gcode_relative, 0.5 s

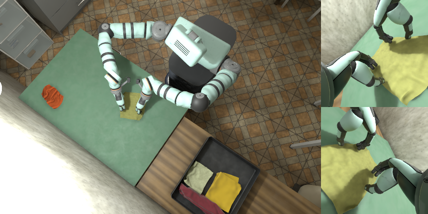R 626 -186 25, 2 1 -100, 73 68 2, 36, tips 12 15 104, 18 63 105, 3 64 105. L 579 -85 25, 2 0 -100, -99 -12 -2, 36, tips 13 -15 105, 18 -64 105, 3 -64 105. Base. Camera 761 195 1245, -20 -15 -97, -57 82 -1

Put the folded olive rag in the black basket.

T1 G91 G1 X1.0 Y-0.1 Z-8.8 A0.0 B0.0 C0.0 S36.0
T2 G91 G1 X0.5 Y0.2 Z-9.0 A0.0 B0.0 C0.0 S36.2
